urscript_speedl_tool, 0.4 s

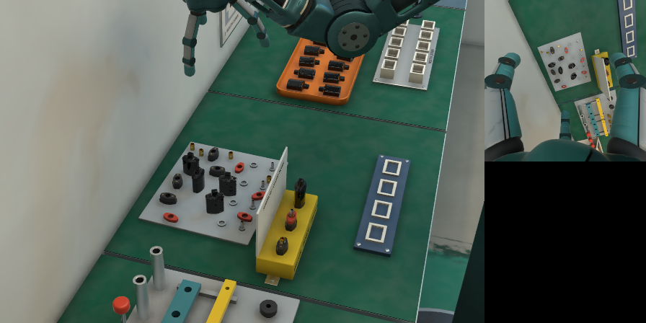R -45 644 1180, 13 98 16, 40 10 -91, 148, tips 0 -84 153, 73 42 153, -73 42 153. Base. Camera 979, 0 62 79, 100 0 0

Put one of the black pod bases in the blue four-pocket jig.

speedl(in_tool([-0.001, -0.003, 0.027, 0.00, 0.00, 0.01]), a=5)
rq_move(0)
set_thumb([0.000, 0.000, 0.000])
set_index([0.000, 0.000, 0.000])
set_middle([0.000, 0.000, 0.000])
set_base([0.000, 0.000, 0.000])
